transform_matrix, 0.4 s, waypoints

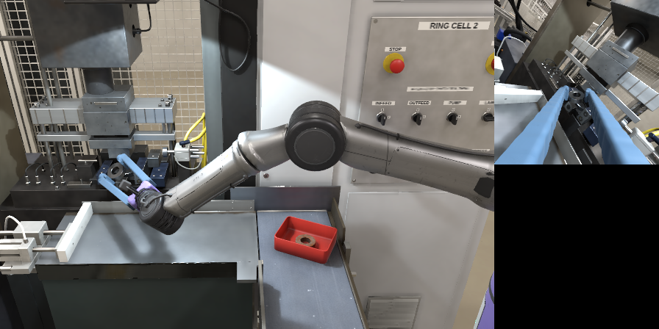R 1181 422 141, 96 -23 -17, -10 -82 56, 57. Camera 13 1018 833, 61 -63 -47, -72 -69 0
matrix: 0.269 -0.100 0.958 1.181 0.520 -0.822 -0.232 0.422 0.811 0.560 -0.169 0.141; gripper: 0.057

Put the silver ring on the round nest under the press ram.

matrix: 0.270 -0.101 0.958 1.182 0.522 -0.820 -0.233 0.420 0.809 0.563 -0.169 0.141; gripper: 0.047
